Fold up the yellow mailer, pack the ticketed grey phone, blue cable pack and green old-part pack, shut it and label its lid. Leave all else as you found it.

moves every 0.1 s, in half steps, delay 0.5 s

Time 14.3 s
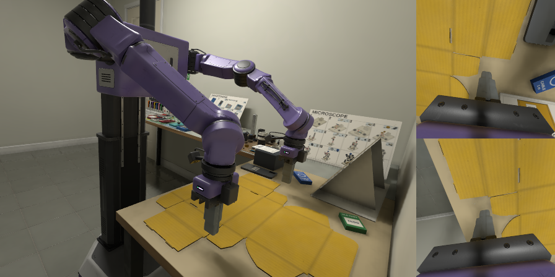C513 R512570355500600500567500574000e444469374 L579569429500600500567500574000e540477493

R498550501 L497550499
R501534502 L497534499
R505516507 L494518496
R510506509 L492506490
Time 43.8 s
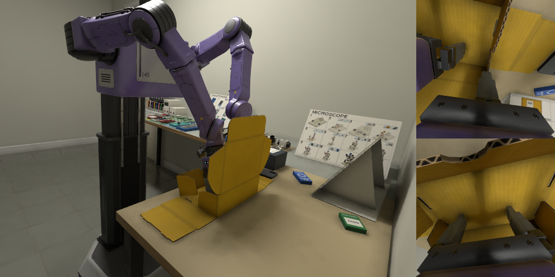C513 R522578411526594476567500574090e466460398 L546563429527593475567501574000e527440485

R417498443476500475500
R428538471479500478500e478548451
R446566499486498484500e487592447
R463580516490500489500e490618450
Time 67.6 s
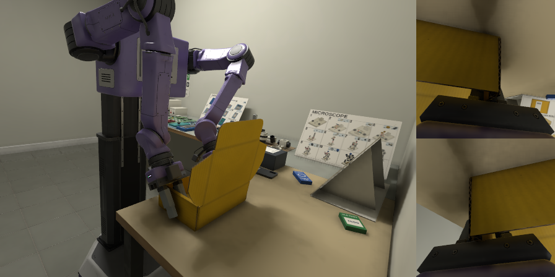C513 R492576378544581461567500574032e464448400 L529575420546579459567500575012e533464483

hold
hold
R501508502499500492514 L501506497500500500533
R501496504504500488500
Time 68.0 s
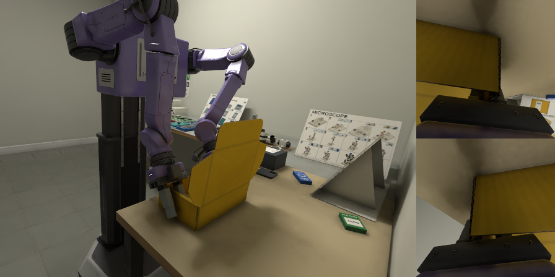C513 R491576377539580455566509574032e466448403 L529575420546579459567500575012e533464483

R502480506509500484500
R502458506509502484500 L502500499
R502422506506502487500 L502480499
R498396505502500495500 L500452500
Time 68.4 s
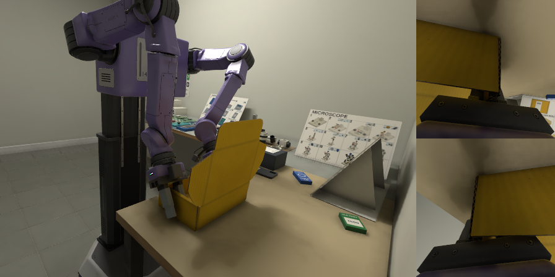C513 R491576377538580454566511574032e466449403 L529575420546579459567500575012e533464483

R493390505501492504500 L499416503
R485402501505482513500 L500396511500500500500
R482426498508474521500 L511406530506500504500
R479446495510468526500 L526434552511500513500
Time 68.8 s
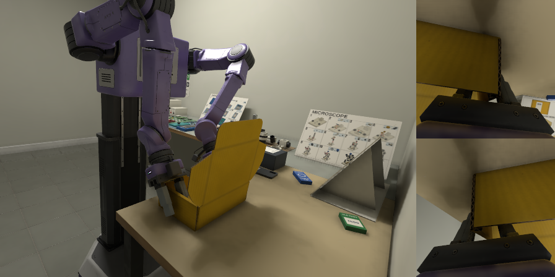C513 R491573378543580458567503574046e463446399 L529575420545579459567500575045e533464483

R476460494510466528500 L546468583521498522500
R476464494511466530500 L562488605526498529537
R476464494511466530500 L571498617530498534500e532456599
R476462494511466530500 L573502616532498535500e526466595
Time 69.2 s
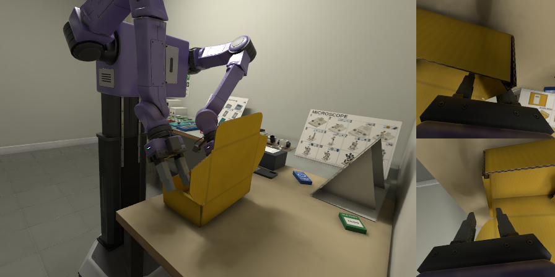C513 R490556379544581461564501577046e454428401 L529563421545579459567500574046e534454486

R476462492511464530500 L574504609533496537500e527484590
R475462490510464528500 L577506599532496535500e530508587
R478460487510464526500 L580514596530496536500e536534587
R483458487510462522500 L580528594528498535500e537556578
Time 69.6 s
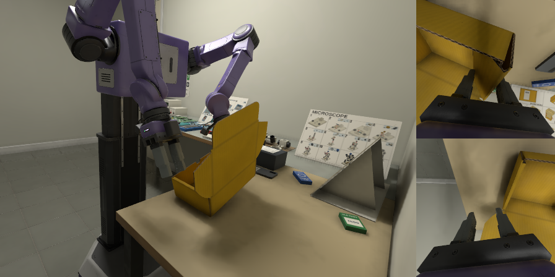C513 R486547378537589474547506588046e445417403 L535555433537587467566500575063e538442498

R488454485510460520500 L574550590523498528500e532564558
R492452484510458515524 L563568577515500518500e525566540
R494450479509456512500 L546568555
R500448477508456505500 L530552536
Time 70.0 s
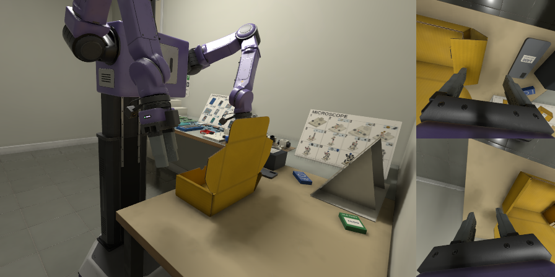C513 R482540377525596487526506596046e437412403 L548555452518597485565500576083e543438515

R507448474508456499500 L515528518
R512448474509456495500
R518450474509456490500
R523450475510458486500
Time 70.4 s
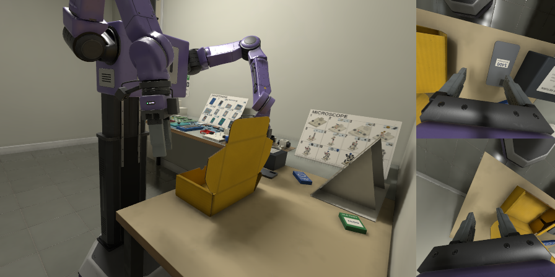C513 R480532374515599497502503600063e430409401 L560562468501600499564500576083e549448527

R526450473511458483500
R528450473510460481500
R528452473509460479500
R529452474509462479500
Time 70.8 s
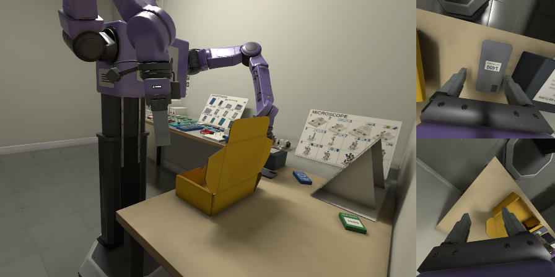C513 R480523370514599506475498597070e420410395 L564569472500600500565500576083e550453528

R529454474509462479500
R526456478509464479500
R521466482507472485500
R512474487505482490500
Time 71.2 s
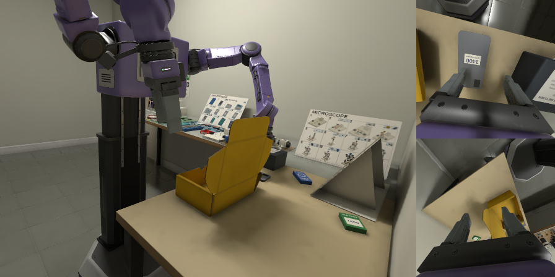C513 R485514366520597516451496587070e411414386 L564569472500600500565500576083e550453528

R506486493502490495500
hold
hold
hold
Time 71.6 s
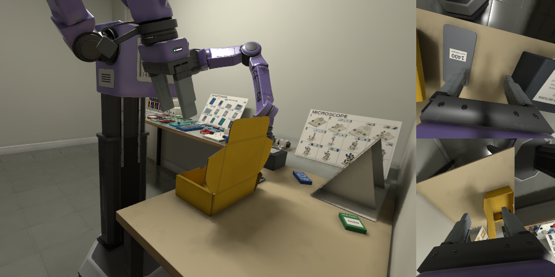C513 R490506361526593527432498573070e406421379 L564569472500600500565500576083e550453528

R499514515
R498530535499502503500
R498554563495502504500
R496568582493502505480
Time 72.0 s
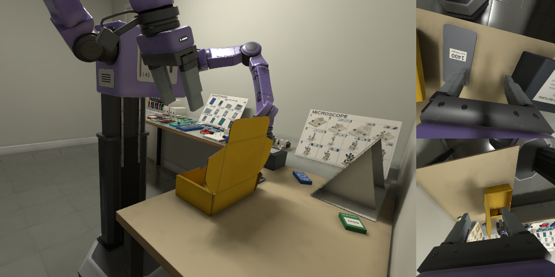C513 R491503359528591531426500567070e406423377 L564569472500600500565500576083e550453528

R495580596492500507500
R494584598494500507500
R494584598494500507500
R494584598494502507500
